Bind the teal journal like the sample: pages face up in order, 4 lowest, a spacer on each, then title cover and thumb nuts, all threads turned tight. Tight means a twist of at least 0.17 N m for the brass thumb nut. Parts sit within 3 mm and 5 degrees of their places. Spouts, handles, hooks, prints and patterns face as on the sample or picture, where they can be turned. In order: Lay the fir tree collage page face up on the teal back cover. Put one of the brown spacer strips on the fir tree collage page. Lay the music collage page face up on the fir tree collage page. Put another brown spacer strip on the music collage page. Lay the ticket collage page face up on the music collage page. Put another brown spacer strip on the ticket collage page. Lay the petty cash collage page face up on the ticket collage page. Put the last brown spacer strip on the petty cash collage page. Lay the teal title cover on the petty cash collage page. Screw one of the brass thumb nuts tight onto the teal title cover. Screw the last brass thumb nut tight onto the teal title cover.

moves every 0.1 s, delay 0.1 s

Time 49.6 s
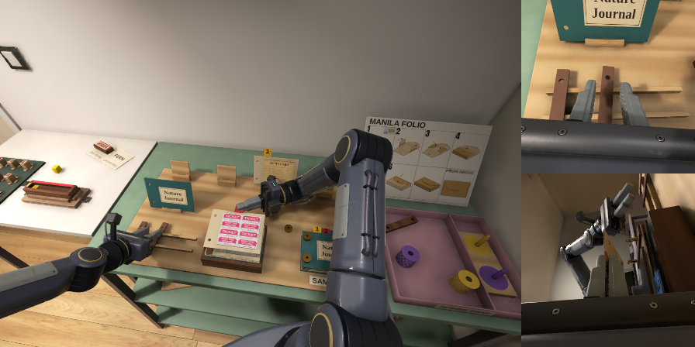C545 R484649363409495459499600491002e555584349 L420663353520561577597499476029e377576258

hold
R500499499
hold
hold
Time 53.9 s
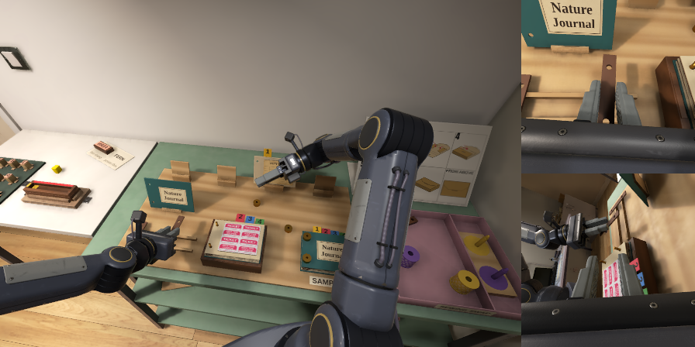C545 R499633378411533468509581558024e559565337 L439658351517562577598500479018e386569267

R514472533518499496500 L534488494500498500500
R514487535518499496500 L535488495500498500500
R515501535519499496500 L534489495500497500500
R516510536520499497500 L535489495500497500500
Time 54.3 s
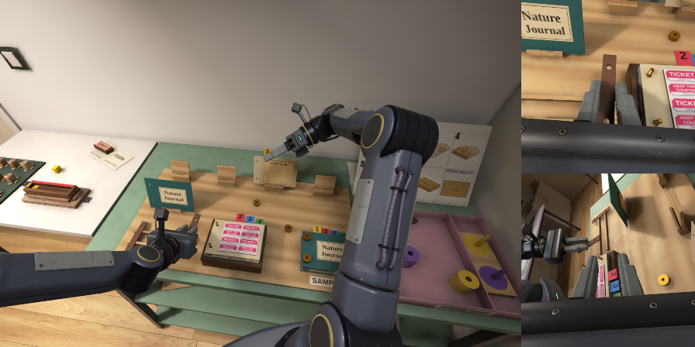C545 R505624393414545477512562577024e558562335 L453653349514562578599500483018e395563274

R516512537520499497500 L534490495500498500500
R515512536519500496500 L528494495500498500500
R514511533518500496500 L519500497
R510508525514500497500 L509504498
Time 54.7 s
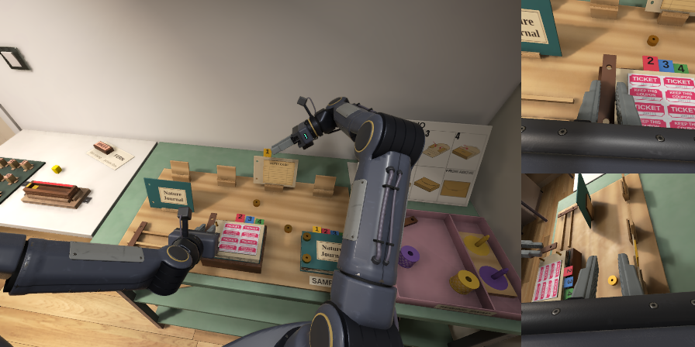C545 R512630408417554490514538592024e558569340 L466650348511562578599500486018e405560280

R506505517509500498500 L503505499
R503502507505500499500
hold
L499499498
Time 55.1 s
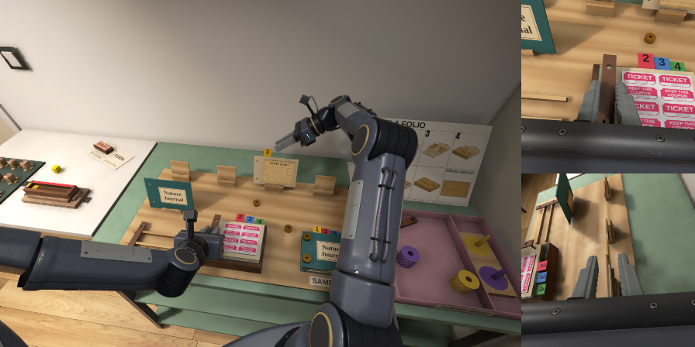C545 R515632415418557496514526595024e559573343 L468652348511562578599500487018e407562284

hold
R499499499
hold
hold
L499500499
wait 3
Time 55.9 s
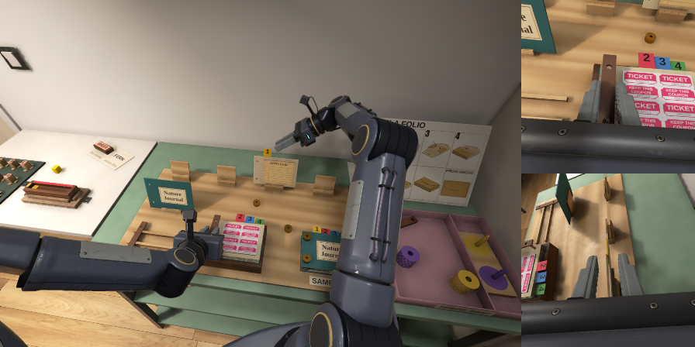C545 R515632415418557496514526596024e559573343 L467652348511562578599500486018e407562284

R497500498 L499500499
R494502498 L499501500501500500500
R490505498 L499503500
R487507499 L499505500
R486507498 L500508500
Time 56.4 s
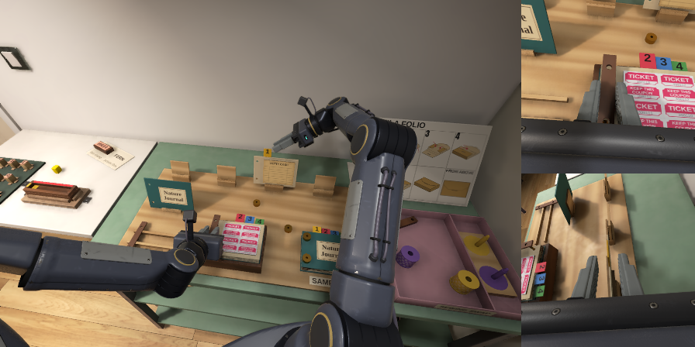C545 R512633415418557496514526596024e558573343 L467653348511561578599500487018e406563284

R486507498 L500509499
R488506498 L500509498
R490505498 L499507499
hold
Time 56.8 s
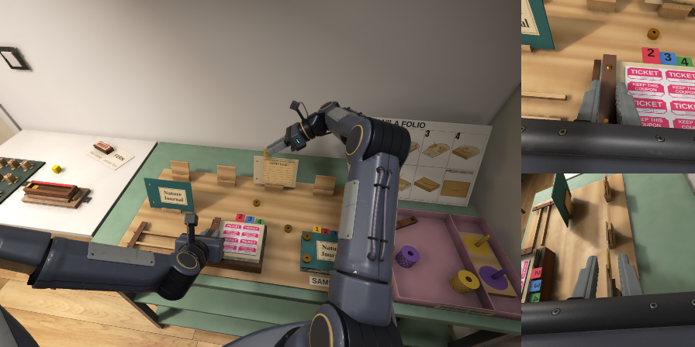C545 R507637414418557496514526596024e556574344 L467656348511561578599500487018e406567287

L500501499
R500499499
hold
R499499499500500500476 L499499499500499501504
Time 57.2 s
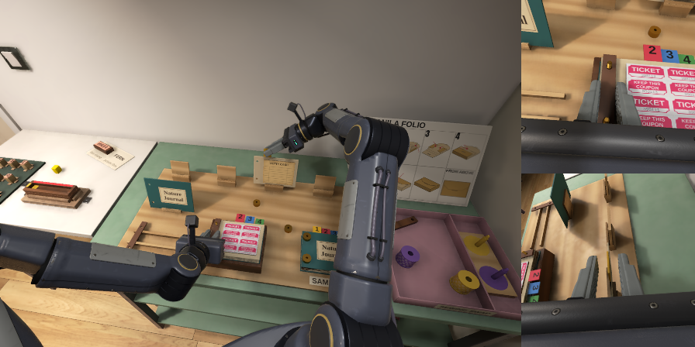C545 R506637414418557496514526596024e556574344 L467658348511561578599500487018e406568288

hold
L500499499501500500500
hold
hold
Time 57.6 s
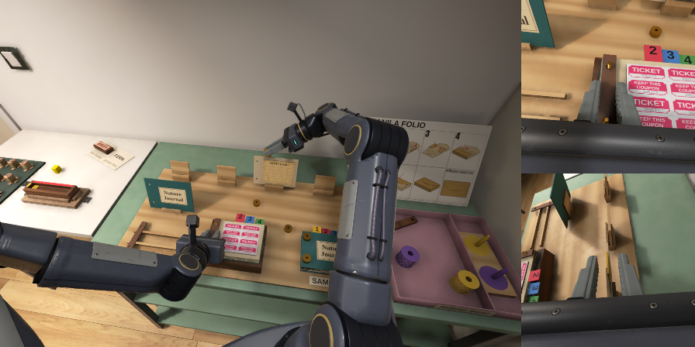C545 R506637414418557496514526595024e555574344 L467657348510561579599500487022e406568288

hold
L500498499
R500498499 L499494498
R500495499 L498489499
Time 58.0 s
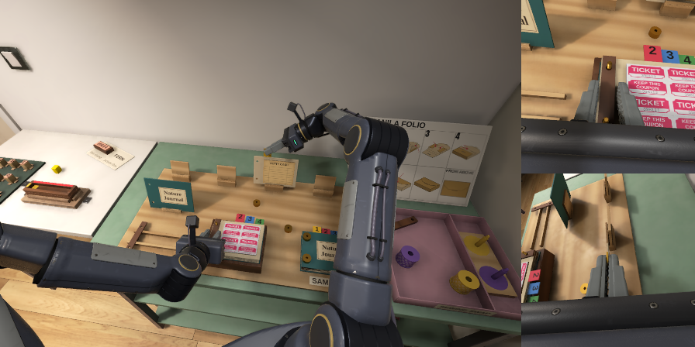C545 R506637414418557496514526595002e556574344 L467657348510561579599500487022e406568288

R500491498 L492486499
R499487495 L483485500500500500507
R497482486 L467493501
R496478478499500500500 L453502503500501500500
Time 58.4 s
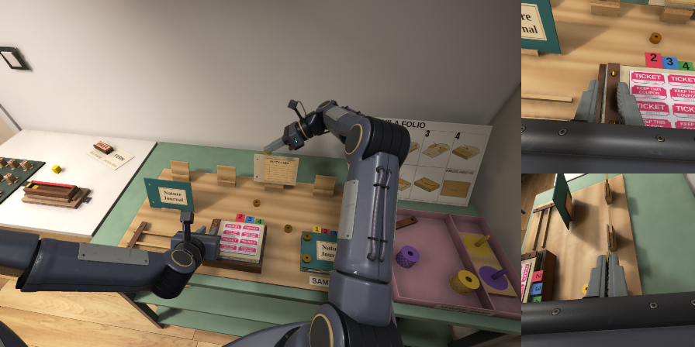C545 R506635414418557496514526595002e555572343 L464652348510561579599500487022e404563283

R493480472496500500500 L446509504
R491485470492500501500 L445510504500501499500
R489492470488500502500 L443511504
R487498473484499502500 L444510504500501500500
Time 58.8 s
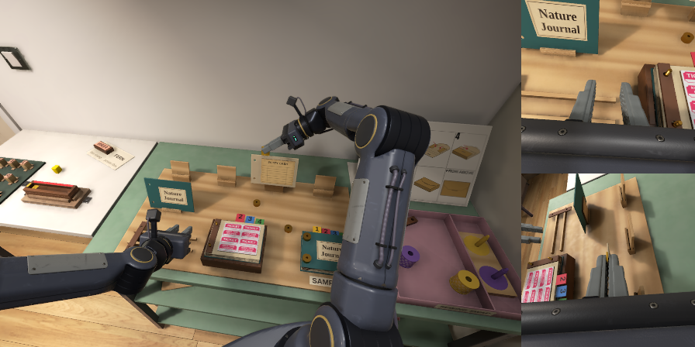C545 R503627404417556493514532594002e556562336 L443655350511561578599500486029e391565270

R486502476482499503500 L445511505500501500500
R486503476481500503500 L444511505500501500500
R486503476481500503500 L447510504500501500500
R486503476482500503500 L453508503
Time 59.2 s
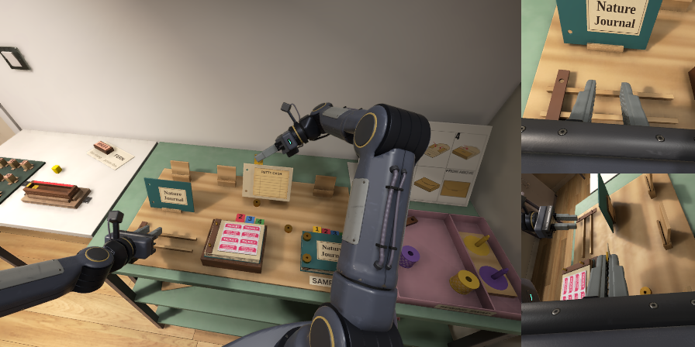C545 R498628393415549480512555583002e555562336 L419660353513561578599500484029e380571259

R486505476481499503500 L465507502
R486505478482499502500 L481503501
R486507478481500503500 L492500500
R487509478481500503500
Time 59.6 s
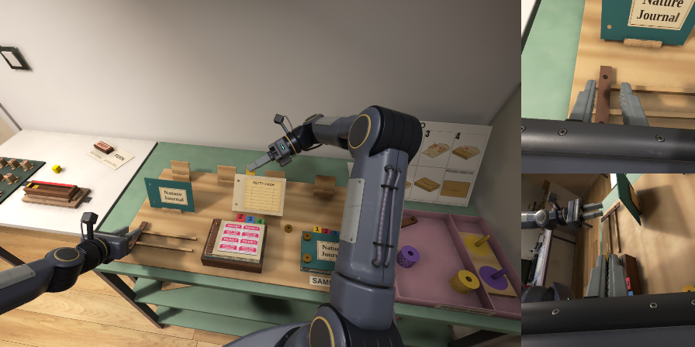C545 R488633382414539467509575565002e551567336 L402666350513561578599500484029e373579249

R487512479481500503500
R487514480482500502500
R487514481482500503500 L500500500500501500500
R487515481482500503500
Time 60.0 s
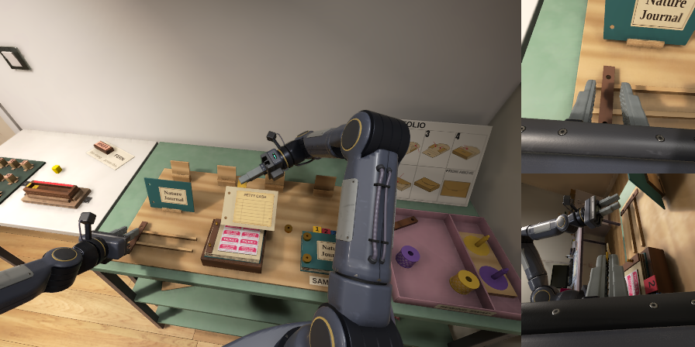C545 R486635376413525459506590542002e552569342 L404663354513561578599500484029e375576252

R487515482482500503500
R487514482482500502500 L501499499
R488515483483500502500
R490514486486500502500
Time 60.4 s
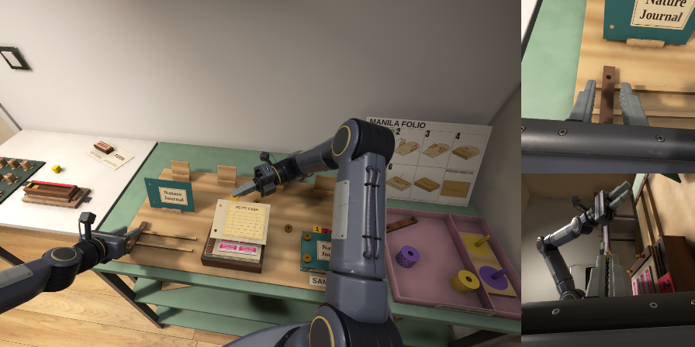C545 R480641368412510454502599516002e551576347 L404663354514561578598500483029e375576252

R493513491489500502500
R496511495493500501500
R499509498
R500506500
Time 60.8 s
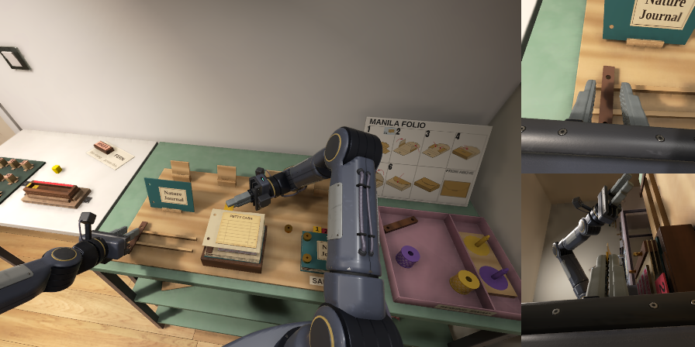C545 R477646364412500453500600500002e549584350 L404663354514561578599500483029e375576252

R501503500
hold
hold
hold
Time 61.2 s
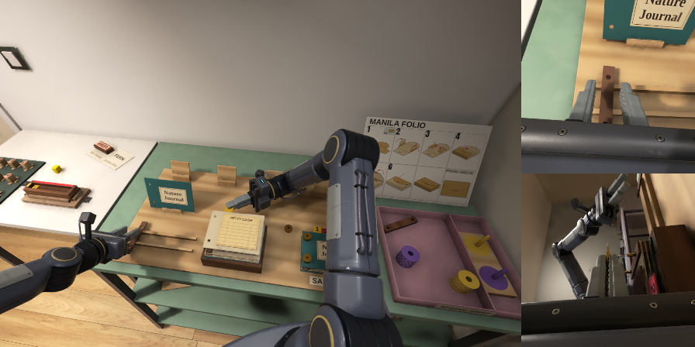C545 R477649364412500453500600499002e549585351 L404663354514561578599500483029e375576252

hold
hold
L501499500
hold
hold
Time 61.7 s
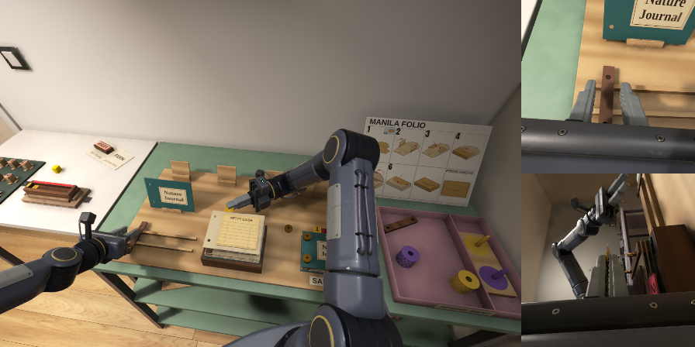C545 R477649364412500453500600499002e549585351 L404663354514561578598500483029e375576252

hold
R500501499 L501500499
R500503499501499500500 L501501499
R500506499502499500500 L501503499
R500508499502499500500 L500504499
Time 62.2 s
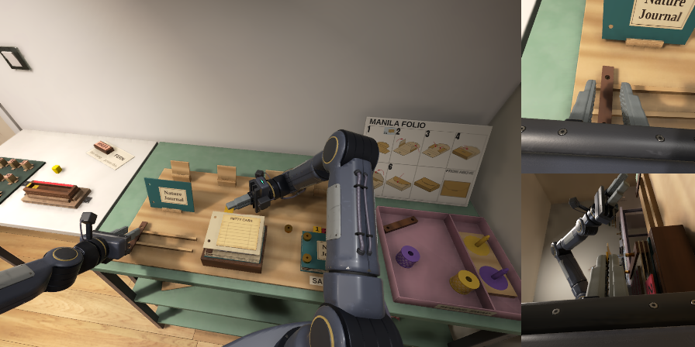C545 R477650364412500452500600500002e549585351 L404664354514561578599500483029e375577253

R500509499 L500504499
R500509499501500500500 L500504499
R500509500502500500500 L501504499
R500508500503500499500 L501504499
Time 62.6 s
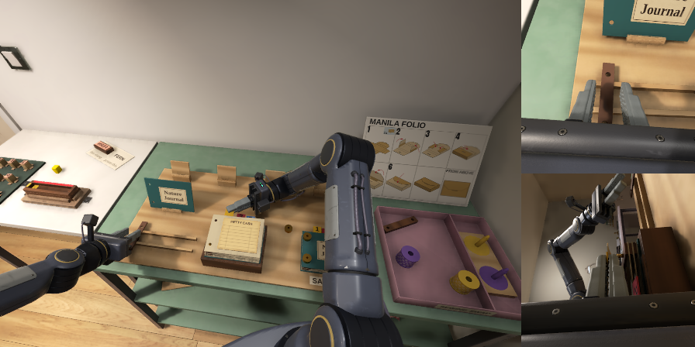C545 R476654364412501452500600502002e548588352 L404666354514561578599500483029e374579253

R501505499507500499500 L500505500500500499500
R501502499511500499500 L500505500
R500500499513500498500 L500504499
R500499499514500498500 L501504499
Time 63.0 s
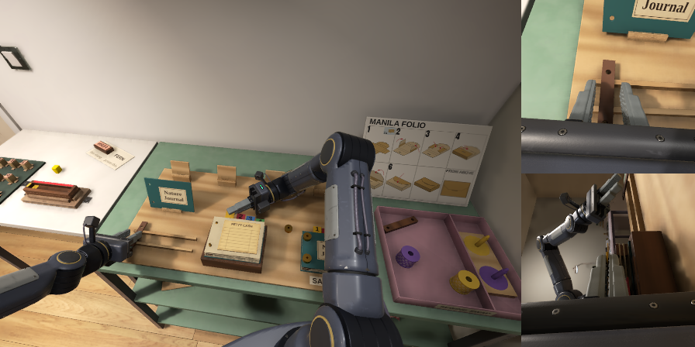C545 R477656364412508452502599514002e548588352 L404668354514561578598499483029e373581253

R500498499515500498500 L500505499
R500498499515500498500 L500505499
R500498499512500498500 L500504499
R501499499509500498500 L501502499
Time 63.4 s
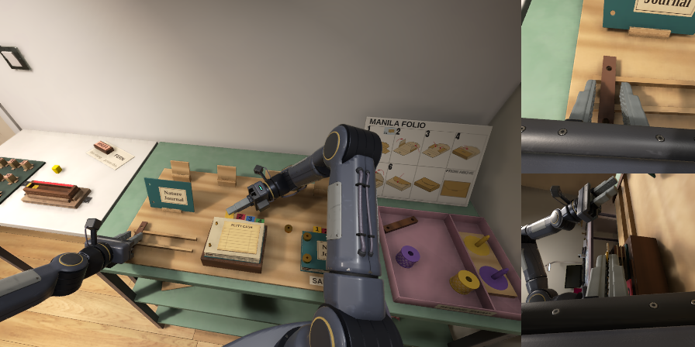C545 R476655364413520455504594534002e548581349 L404670354514561578598499483029e372583254

R501499499505500499500 L501501499
hold
hold
hold
R501500499501499501511 L500499499500500500487
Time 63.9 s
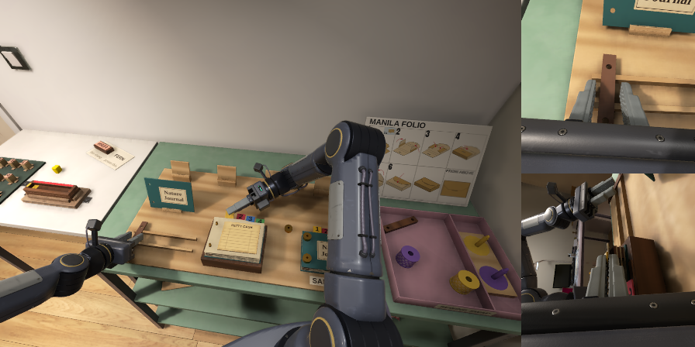C545 R476655364413524457506592540002e548578348 L404671354514561578598499483029e372584254

hold
R501500499500500500500
hold
hold
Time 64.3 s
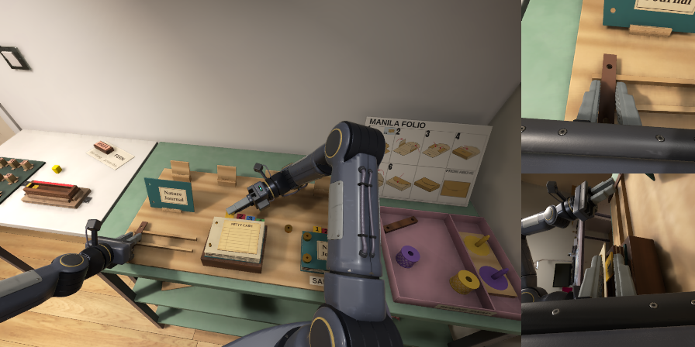C545 R477655364413524456505592540013e548578348 L404671354514561578599499483018e372584254

hold
R502499500 L501498500500500500497
R504498502 L501495500
R510496505 L504490499
R516493507 L510486497
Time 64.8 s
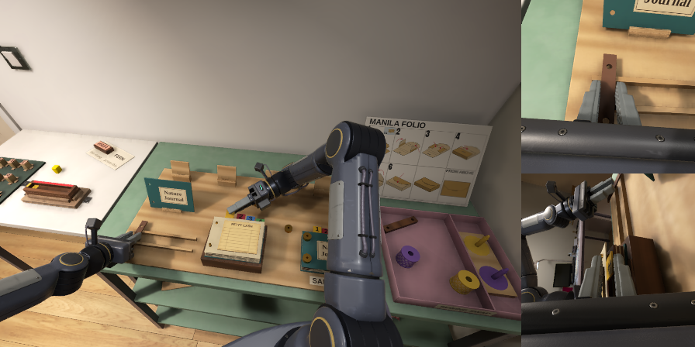C545 R475658362414524456505592540013e546581346 L401673351514561578599499484018e370586250

R518488509501500500500 L520483497
R515482510503501501500 L532482496e516478512
R504482509507502501511 L539482496e520476516
R491489509512503501500 L541483495500499501500
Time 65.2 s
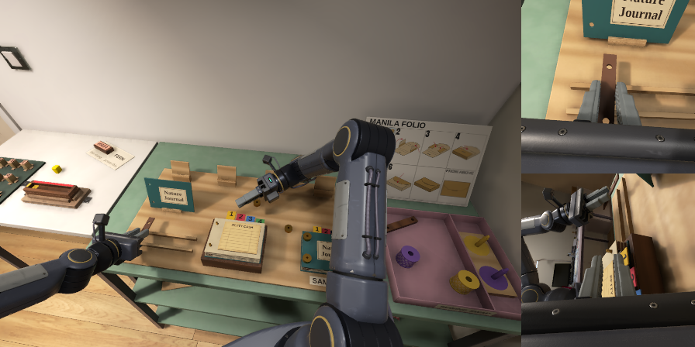C545 R481653366413525457505590542013e549579344 L411666350514561578599499484018e374579252

R480495509516503502500 L542484495
R476499510519504502500 L543485495500499500500
R474501510520504502500 L543487495
R473501510520504503500 L545488494500499500500
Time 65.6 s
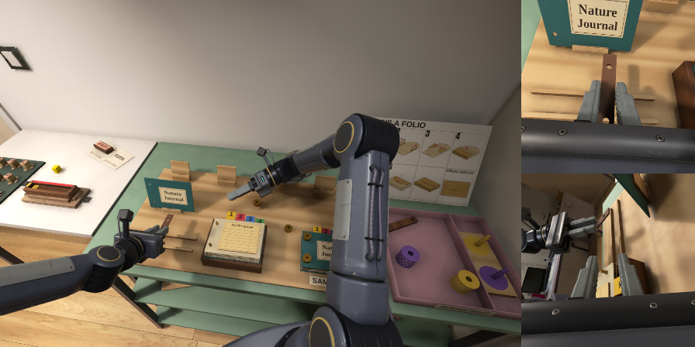C545 R476648373410531469506578562024e550571344 L432657351513562578599499484018e385567263

R473501510519505503500 L544489495
R474501510519505502500 L544489495
R474501510520505502500 L543490494500499500500
R473501510520505502500 L545490494
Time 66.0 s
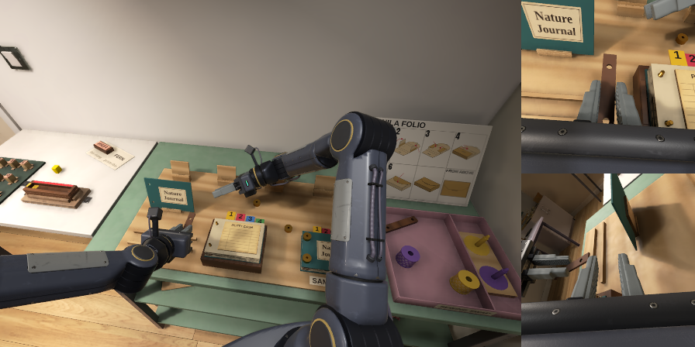C545 R464649378408535484508558581024e548570343 L450652349512562578599499485018e395562271

R474501510519504502500 L541492495
R475500510518504502500 L532496496
R478500508516504502500 L522501497
R485499506512503501500 L511504498
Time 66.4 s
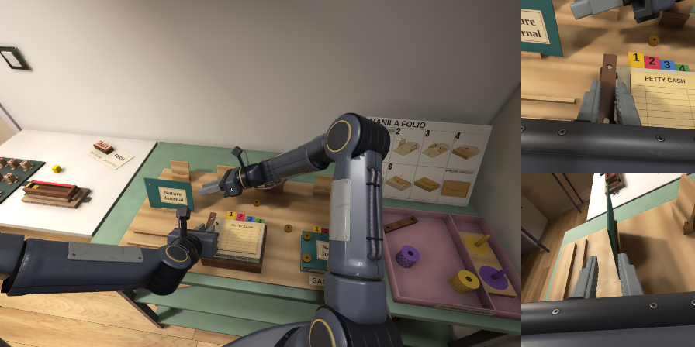C545 R453649383406534499512534593024e547572345 L466650348511562578599499486018e406560280

R491499503508502501500 L504504499
L501502499
hold
hold
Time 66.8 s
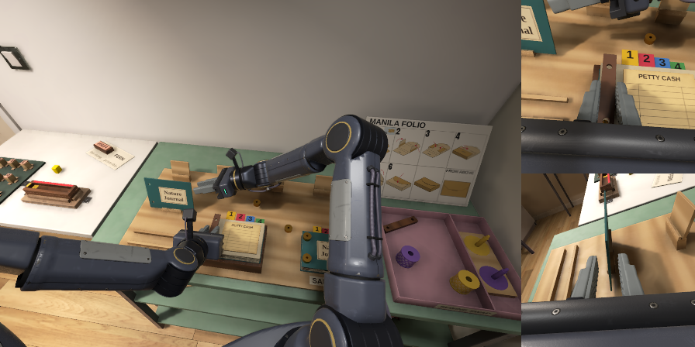C545 R450649384406533505514525596024e547574346 L468651348511562578599499486018e407561283

hold
R497500499 L499500499500499501500
R494501500 L499502499
R489502500 L500503500501499500500
R486504500 L500504500501499500500
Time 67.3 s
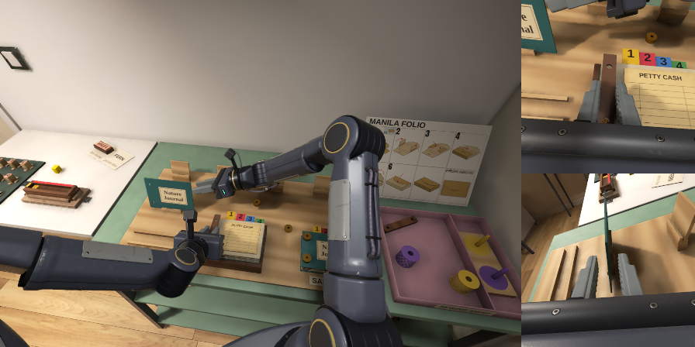C545 R448650384406533505514526596024e546574346 L467652348510562578599500487018e408562284

R484505499500500499500 L500506499
R484505500 L500507499
R487503500 L499506499
R491503499500501500500 L499505499
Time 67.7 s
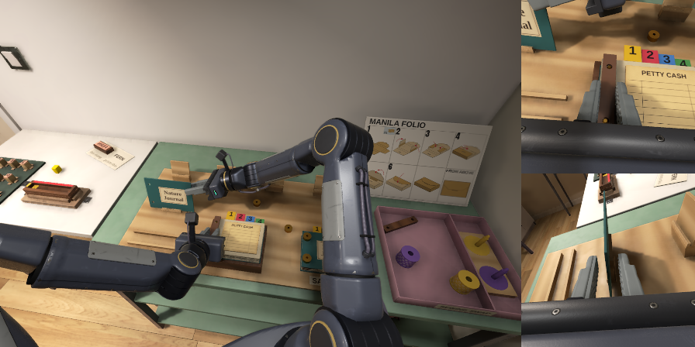C545 R442652385406533505514526596024e542577348 L468654348510561578599500488018e408564286

R495500499 L500503499
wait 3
R500500499500500500476 L500499499500500500504
hold
R500499499
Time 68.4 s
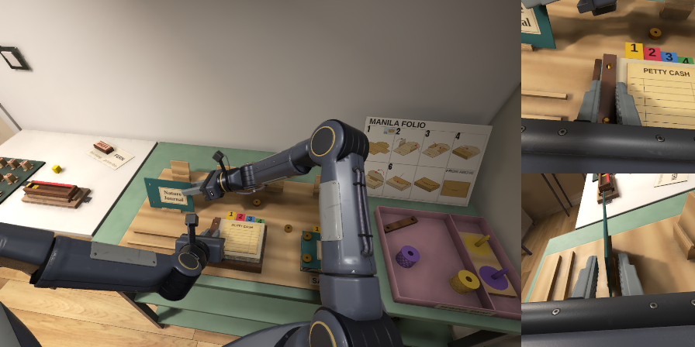C545 R440653385406533505514526596024e540578348 L467656348510561578599500488018e408566287

hold
hold
hold
R501498500 L500497499
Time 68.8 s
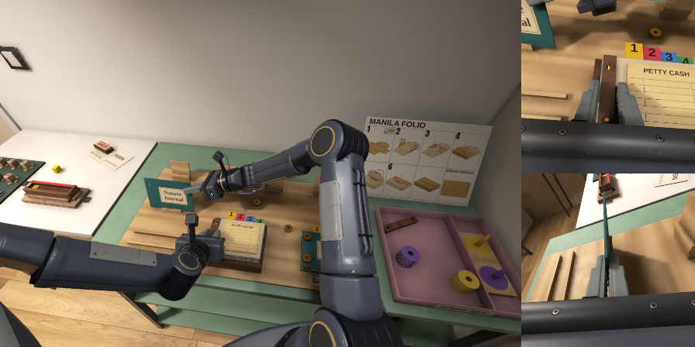C545 R440652385406533505514526596002e540578348 L467656348510561578599500488022e408565287

R501496501 L500493499
R501490501 L498488496498498500500
R501482500 L492484493495496499500
R504476496498500500500 L486484488491494498515
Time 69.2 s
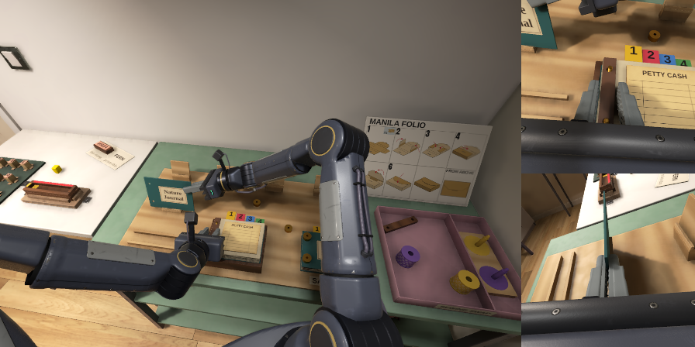C545 R440651385406533505514526596002e540577348 L467653348509562578599500489022e408563285

R508474491494500500500 L479488483488491497500
R516477487489501501500 L476492480485490497500
R523483483485501501500 L475493480484489497500
R529487481481501501500 L475494482484488496500
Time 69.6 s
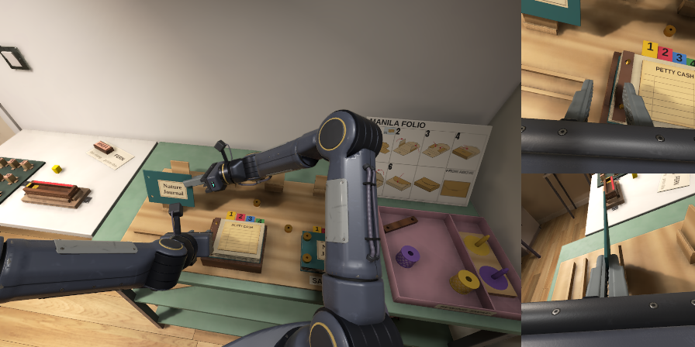C545 R444641382406533503515534593002e543569343 L459648342503574567600496501037e409551272

R531489481480500501500 L476496485484488496500
R531490481480500502500 L476497488483488496500
R531490480480501502500 L477498490483489496500
R530491481480501501500 L478498490483489496500
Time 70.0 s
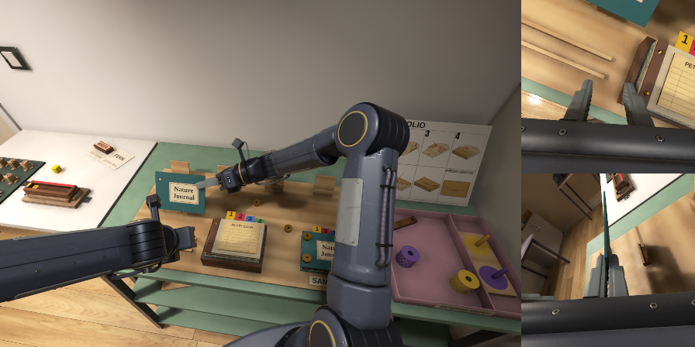C545 R456637375405531495515558580002e549562337 L449646336497587549598492519037e409546262

R531493481480501501500 L477498490483489496500
R530497481480500501500 L478498490483489496500
R530503481480501501500 L479498491484489497500
R531508481480501501500 L479497491484489497500
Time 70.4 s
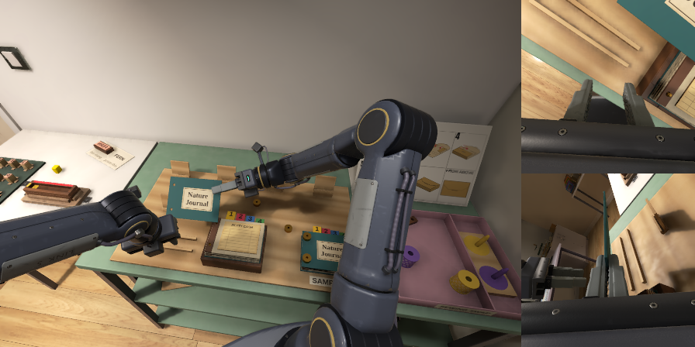C545 R469634367405527488515579559002e555559333 L439646332497597526593493536037e404549261

R531511481481501502500 L480497492485489497500
R531513481481500502500 L483498493488491497500
R531514481480500501500 L489499495492494498500
R530514482480501501500 L495499497496497499500
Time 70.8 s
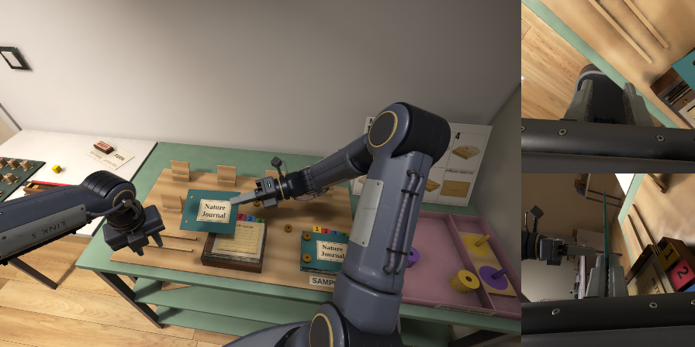C545 R482639360404521483514593534002e561560333 L431645329500600504586498551037e401552263

R530514482481501501500 L498499498498499500500
R526513484483501501500
R520513487487500501500 L500499499
R514512491491500501500
